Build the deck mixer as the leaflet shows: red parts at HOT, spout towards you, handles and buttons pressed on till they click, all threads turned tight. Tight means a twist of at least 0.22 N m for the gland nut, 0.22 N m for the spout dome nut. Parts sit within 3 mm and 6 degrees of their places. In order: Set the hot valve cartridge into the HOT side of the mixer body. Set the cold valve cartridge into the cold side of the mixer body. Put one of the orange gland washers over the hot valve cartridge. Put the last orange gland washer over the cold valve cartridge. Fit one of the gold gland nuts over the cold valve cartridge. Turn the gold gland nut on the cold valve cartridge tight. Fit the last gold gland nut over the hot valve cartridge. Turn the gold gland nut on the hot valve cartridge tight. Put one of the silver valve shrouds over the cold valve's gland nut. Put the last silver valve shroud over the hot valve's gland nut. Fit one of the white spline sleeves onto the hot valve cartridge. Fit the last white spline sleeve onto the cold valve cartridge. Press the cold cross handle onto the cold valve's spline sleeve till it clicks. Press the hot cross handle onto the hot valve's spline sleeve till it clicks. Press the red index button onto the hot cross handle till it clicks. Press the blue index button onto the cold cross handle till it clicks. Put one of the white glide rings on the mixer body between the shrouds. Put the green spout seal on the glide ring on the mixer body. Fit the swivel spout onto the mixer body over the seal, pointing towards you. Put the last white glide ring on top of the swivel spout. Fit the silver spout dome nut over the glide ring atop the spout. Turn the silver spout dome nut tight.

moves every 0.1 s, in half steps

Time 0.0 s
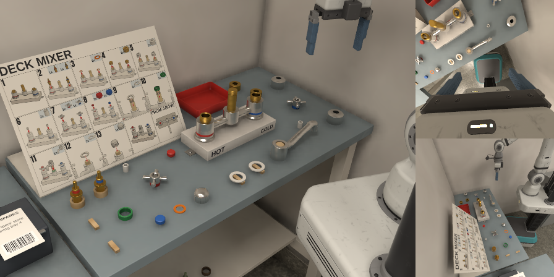C535 R578612495500600501595500530110e609512417

R500500500500500500460
R485506494500498500460
R461516484500496500460
R434526474500494500460
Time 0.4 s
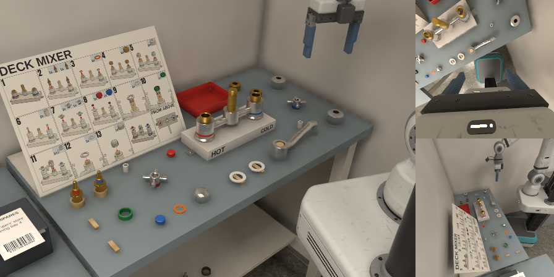C535 R573614493500600501595499532089e609512418

R415532467500494500460
R404536462500492500460
R399538459500492500462
R399540459500492502500
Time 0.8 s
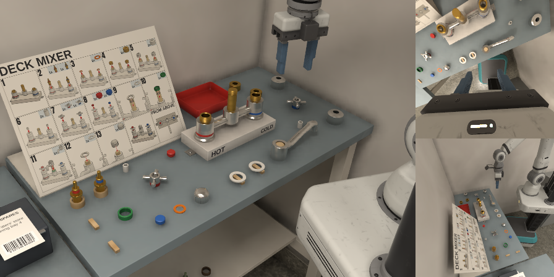C535 R555620486501600501593499537058e603513423

R399540459500492502500
R399540459500492502500
R398538461500492502500
R398540461498490501500
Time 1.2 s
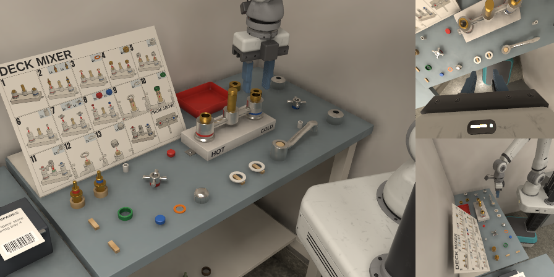C535 R532630477500600501590499543038e592515429

R398540461498490501500
R397540460500492500500
R397538458500492500500
R399538459500492502500
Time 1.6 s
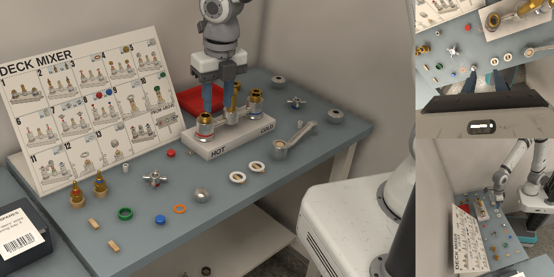C535 R510638468501600500587499548038e576521433

R398540461500492502500
R398540461500492502500
R397540460500490502500
R398538461500490502500
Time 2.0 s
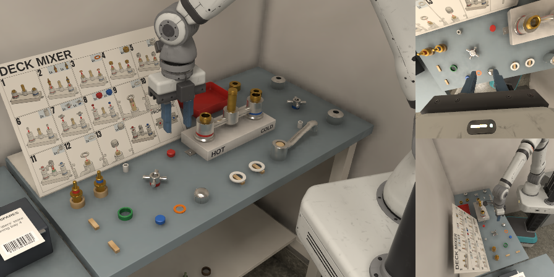C535 R489646460501600500584499554038e559529434

R398538461500492502500
R399540459500492502500
R399540459500492502500
R398540461500492500500
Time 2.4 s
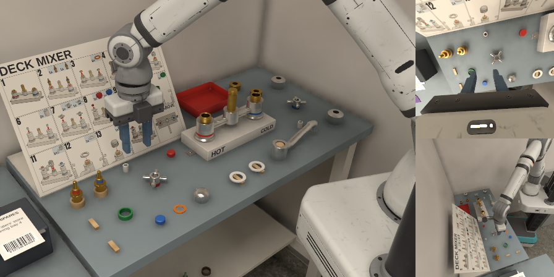C535 R468655452500600500581499559038e543541432

R398538461500492500500
R398538461500490502500
R402538462500490502500
R412534466500492502500
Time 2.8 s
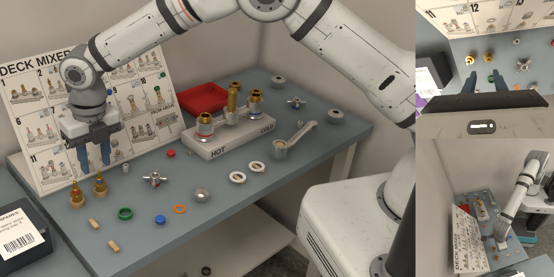C535 R447663444501600500577499564038e528557429

R427530472500494502500
R453518482
R480508491
hold
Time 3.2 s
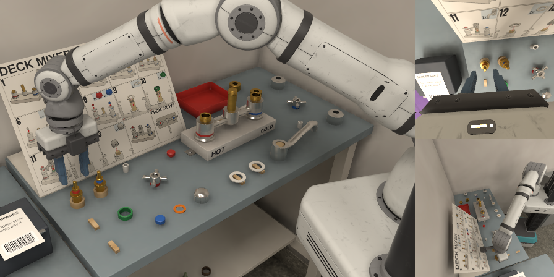C535 R438666440500600500576500565038e522568427

hold
R500502502
R497514505
R496530507
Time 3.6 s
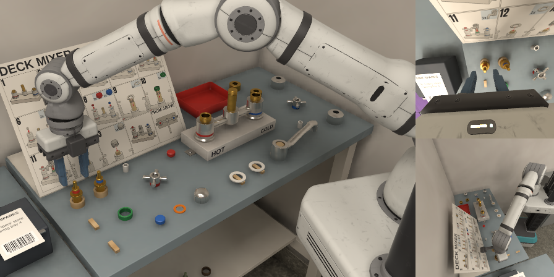C535 R438668441500600500576500565038e521569427

R497544505
R498544501
R500534500
R500518500
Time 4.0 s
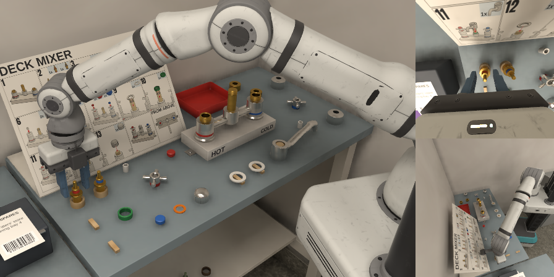C535 R438676441500600500576500565038e519574428

R502506500
hold
R500500500
hold
R500500498500500500474
hold
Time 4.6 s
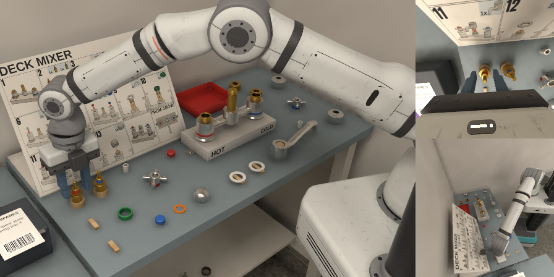C535 R438677441500600500576500565038e519574428

hold
hold
hold
hold
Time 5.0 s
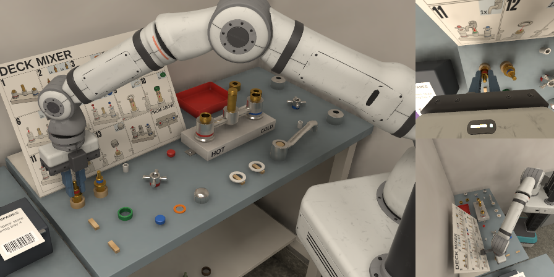C535 R438677441500600500576500565015e519574428

hold
R500500500500500500495
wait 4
R501480502
R503456503
R510432509
R522422520
